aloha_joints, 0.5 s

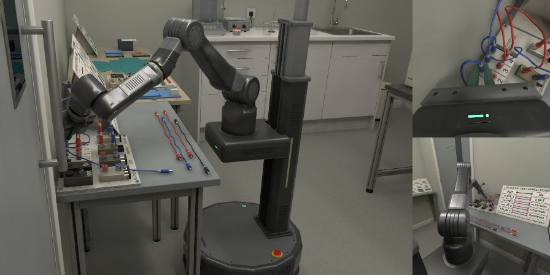R joints -36 62 47 -40 75 103, 732 254 105, 36 -51 -78, -82 -57 0, 11. Torso joints 364. Base. Camera 651 1490 590, -27 -89 -38, -96 28 4
[-0.627, 1.086, 0.827, -0.699, 1.314, 1.799, 0.10, 0.364, 0.000, 0.000, 0.000]

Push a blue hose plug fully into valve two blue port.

[-0.626, 1.098, 0.837, -0.704, 1.295, 1.812, 0.00, 0.364, 0.000, 0.000, 0.000]
